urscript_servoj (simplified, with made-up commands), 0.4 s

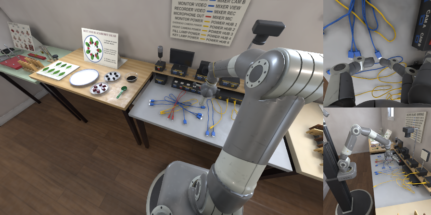R joints 4 26 10 101 -23 58 7, 621 36 78, 7 -1 -100, 97 -22 8, 12, tips 0 -19 157, 30 125 157, 0 16 160, -30 125 157. Torso joints 658. Base. Head 16 52. Camera 12 177 700, 59 17 -79, 28 -96 0
servoj([0.0693, 0.4509, 0.1807, 1.7625, -0.4015, 1.0116, 0.1290])
rq_move(236)
set_thumb([0.000, -0.019, 0.157])
set_index([0.030, 0.125, 0.157])
set_middle([0.000, 0.016, 0.160])
set_ring([-0.030, 0.125, 0.157])
set_torso([0.658])
set_base([0.000, 0.000, 0.0000])
set_head([0.2807, 0.9058])

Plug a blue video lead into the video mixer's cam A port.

servoj([0.1540, 0.4748, 0.2779, 1.7435, -0.4264, 1.0438, -0.3111])
rq_move(235)
set_index([0.030, 0.124, 0.157])
set_ring([-0.030, 0.124, 0.156])
set_base([0.000, 0.000, 0.0001])
set_head([0.2823, 0.9059])
